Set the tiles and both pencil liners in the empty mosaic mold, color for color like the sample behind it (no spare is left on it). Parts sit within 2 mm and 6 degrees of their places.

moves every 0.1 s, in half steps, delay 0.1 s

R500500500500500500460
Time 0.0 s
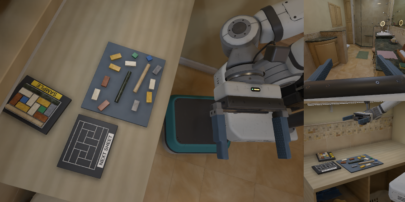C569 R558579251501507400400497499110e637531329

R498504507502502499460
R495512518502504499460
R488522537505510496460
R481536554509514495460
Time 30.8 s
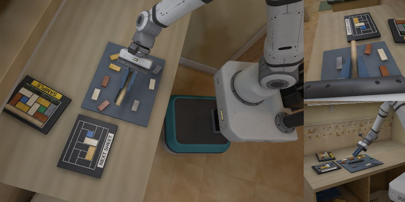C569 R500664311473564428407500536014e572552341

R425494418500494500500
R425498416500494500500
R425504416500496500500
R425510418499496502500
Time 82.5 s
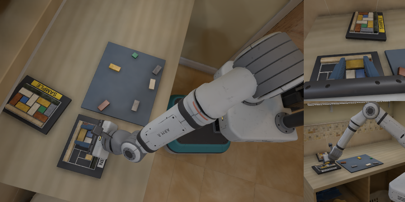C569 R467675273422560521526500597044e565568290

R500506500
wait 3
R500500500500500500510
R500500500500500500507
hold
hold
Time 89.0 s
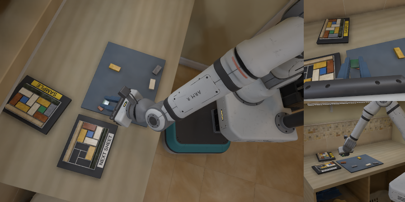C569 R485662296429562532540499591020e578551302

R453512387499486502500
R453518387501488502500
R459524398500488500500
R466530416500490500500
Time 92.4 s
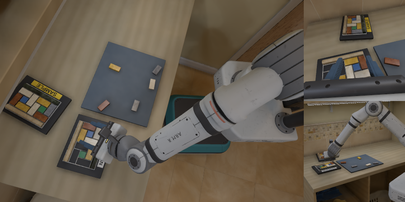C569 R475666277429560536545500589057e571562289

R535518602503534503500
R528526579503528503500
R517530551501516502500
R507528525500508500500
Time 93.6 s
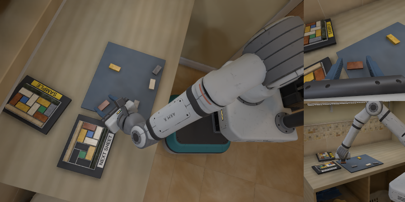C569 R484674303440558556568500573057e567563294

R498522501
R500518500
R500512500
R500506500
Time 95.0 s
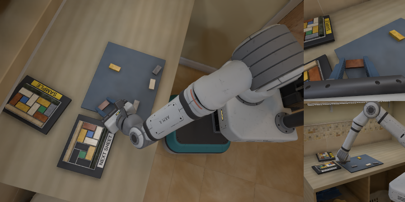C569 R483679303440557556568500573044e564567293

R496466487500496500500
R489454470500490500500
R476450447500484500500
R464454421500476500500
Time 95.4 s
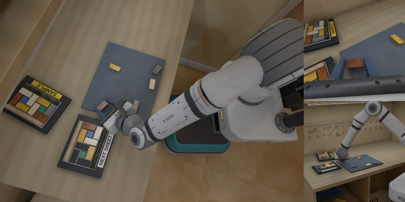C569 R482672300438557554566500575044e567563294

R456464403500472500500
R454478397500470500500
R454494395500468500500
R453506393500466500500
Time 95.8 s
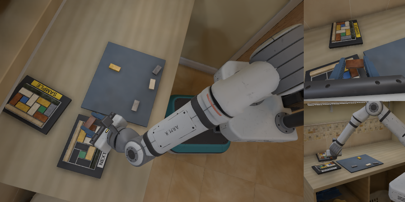C569 R473665280429558541550500587044e570563290

R459518404500470500500
R466530422500476500500
R476534449500484500500
R488532474498492501500
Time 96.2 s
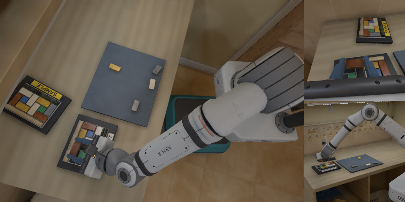C569 R464668260422558525530499595044e567571283

R497522490498496501500
hold
R500502500
hold
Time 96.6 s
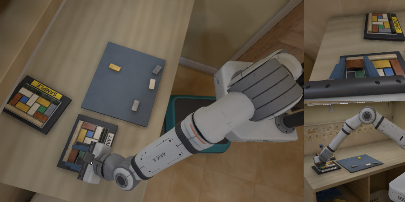C569 R462673256421558521526500596044e565574281

hold
R500508500
R502518499499500498500
R500520500
R500516500
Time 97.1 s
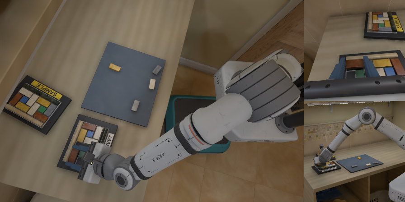C569 R462675256422558521526500596044e564575281

R500510500
R500506500
hold
hold
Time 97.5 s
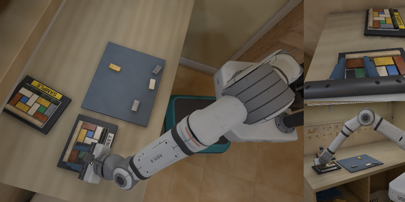C569 R462678256422559521526500596044e563577280

R502500499502500499510
R502500499502500499507
R500500500500500500500
hold
hold
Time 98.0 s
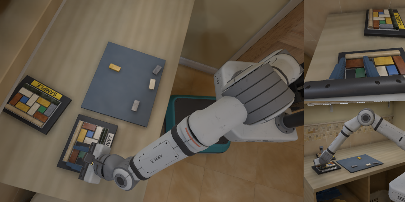C569 R462678256422558522526500596044e563577280

hold
hold
R500492500
R502482499
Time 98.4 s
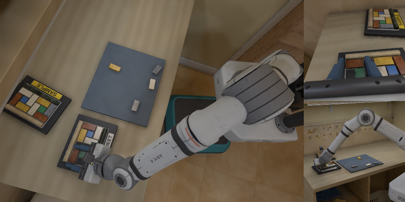C569 R462678256422558522526500596051e563577280

R505474503500502500500
R509470508500508500482
R521466521500520500500
R535464533500532500500
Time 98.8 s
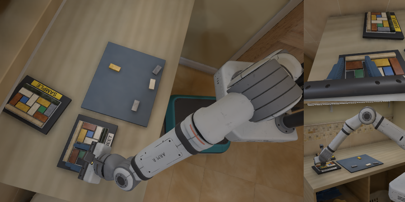C569 R463673257422558523529500596051e565574281

R549468546498544501500
R558474555498552499500
R562482559499556498500
R563486558499556498500
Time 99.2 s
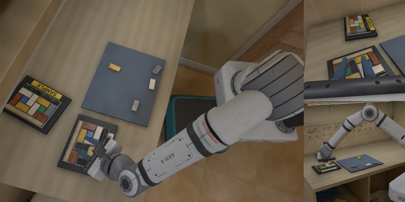C569 R473666266433559545556501583033e569569281

R563492558499558498500
R563494558499558498500
R563498558498556499500
R563502558498556501500
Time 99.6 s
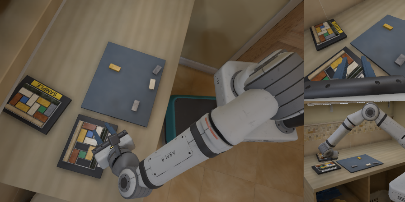C569 R487664279458560568585500553033e570569281

R564506560500558500500
R563510558499558498500
R563514556499558498500
R561518557499556498500
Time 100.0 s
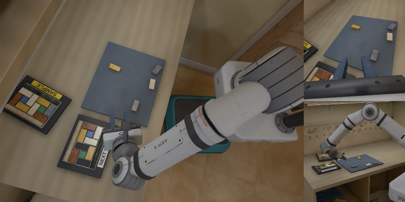C569 R501665291489561578599501513033e567569284

R554524548499548498500
R545526539500540500500
R528528525500526500500
R515526514499514498500
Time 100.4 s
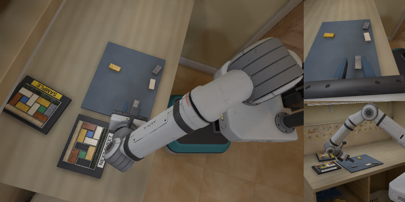C569 R512670301518561577597500477033e563571289

R506516507
hold
R502500499
hold
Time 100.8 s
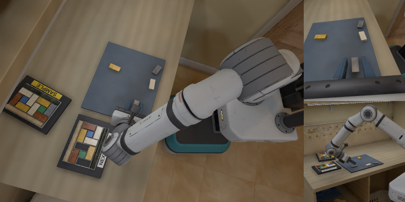C569 R514673303523561575596499471033e561573290

R500500500
R502506506499500502500
R503512510
R502516508
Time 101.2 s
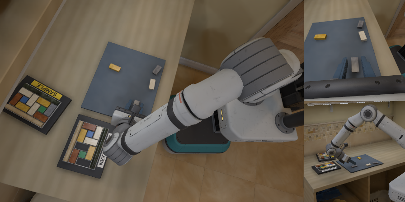C569 R515674304523562575596500471033e561572290

R501520502
R500516500
R500510500
R500506500
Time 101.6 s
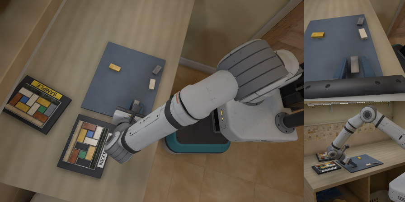C569 R515678304523562575596500471033e560574290

R500502500500500500484
hold
hold
hold
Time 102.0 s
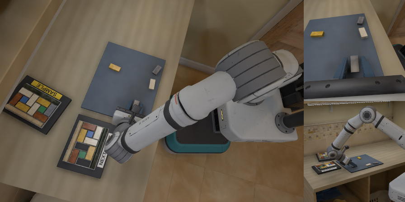C569 R515678304523562575596500471027e559575290

hold
hold
R500498500500498500496
R499486498
R496472495500494500500
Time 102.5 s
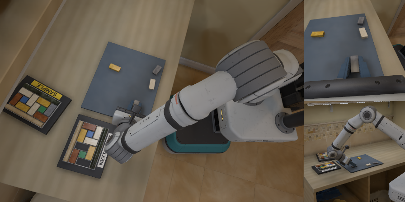C569 R515678304522562575596500472020e559574290

R484458482500484500500
R473450466500472500500
R460452449501458502500
R449460440501448502500
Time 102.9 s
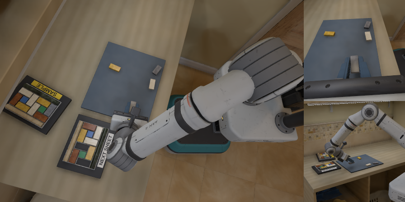C569 R510669299510562578599500487020e564570289

R445470435500444500500
R445480435502444499500
R445486435500442500500
R445490435500442500500
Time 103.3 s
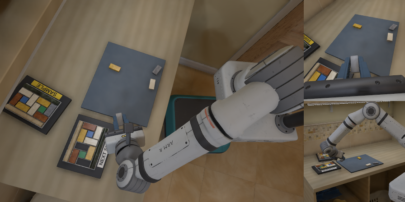C569 R498663285477562575596500529020e570567283

R447494435500444500500
R447500435500444500500
R445504435500444500500
R445508435500444500500
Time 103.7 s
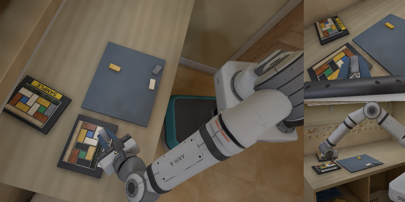C569 R486662271449562559575500566020e573566281

R446514433500442500500
R449520434498444501500
R454528443498452501500
R463534455500460500500
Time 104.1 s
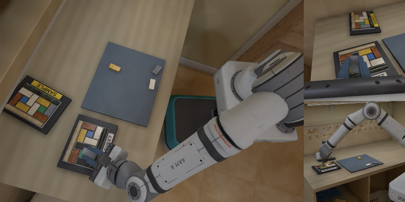C569 R475666256429562534542500591020e572567280

R477534471499474498500
R488530487498486499500
R494516495
hold
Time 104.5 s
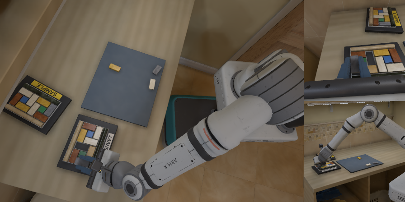C569 R470672251425563521526500596020e569571279

hold
R501500502
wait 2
R502508499
R502516499501500502500
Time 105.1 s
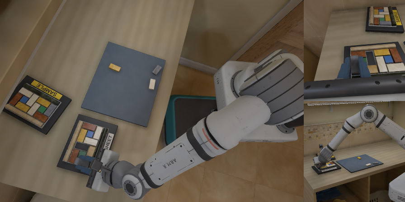C569 R470673251425563521526500596020e569571279

R500518500
R500514500
R500508500
R500504500
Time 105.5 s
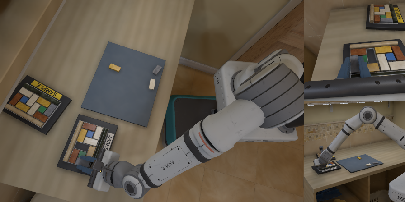C569 R470676251424562521526500596020e568573278

hold
hold
R501500502500500500510
R500500500500500500507
hold
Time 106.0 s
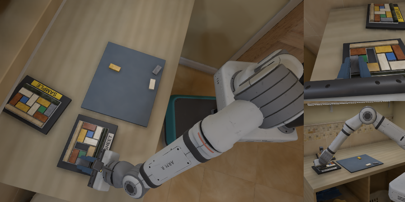C569 R470677251424562521526500596021e567574278

hold
R500498500
R501490502
R502482501
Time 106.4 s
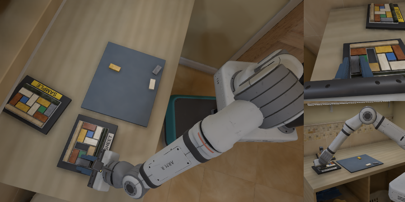C569 R470676251424562521526500596027e567574278

R506476505500502500500
R510472512500506500506
R521468529500516500500
R538468551500528500500
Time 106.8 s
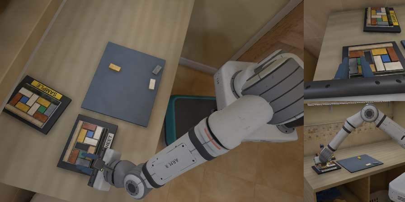C569 R472671253425562523530500595032e569570280

R555468571500540500500
R568474588499548498500
R575482596499552498500
R578488598500554500500
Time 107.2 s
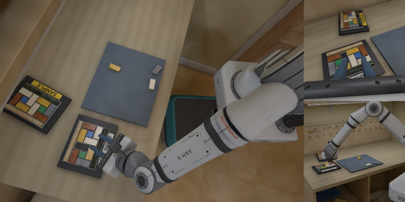C569 R484665269436562544557500582033e574563283

R577492598500554500500
R575496596500554500500
R576500598499556498500
R577502596499556498500
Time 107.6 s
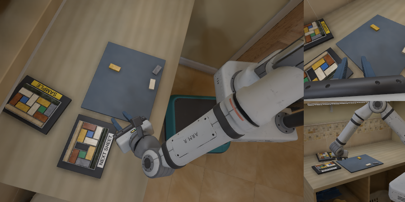C569 R501663290458563565584501554033e577558287

R577506596500554500500
R577510596500554500500
R576516594499554498500
R573522591499552498500
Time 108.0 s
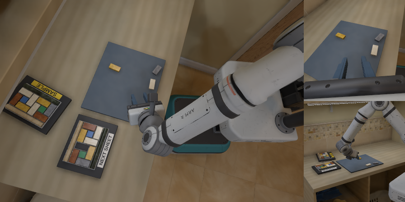C569 R518665310487563576599501516033e577555294

R561526578502544499500
R548530561500534500500
R530530537499522498500
R516526518499512498500
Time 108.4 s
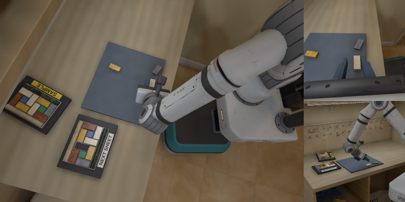C569 R530671326510563577599500487033e573556301

R506514505
R502504501
hold
hold
R500506506
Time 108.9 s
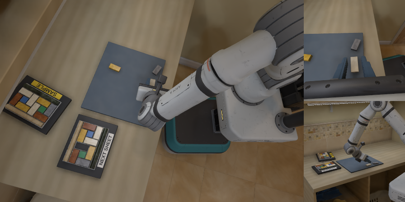C569 R531673327513563576599500483033e570558302

R499512511501498502500
R498518509
R499518502
R500514500
